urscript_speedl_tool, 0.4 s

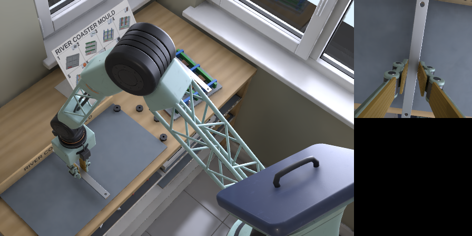R -232 1425 701, 0 100 0, 65 0 76, 23. Camera 2289, 8 83 56, 100 -9 0

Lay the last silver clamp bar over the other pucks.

speedl(in_tool([0.009, 0.109, -0.087, 0.00, 0.01, 0.02]), a=5)
rq_move(255)
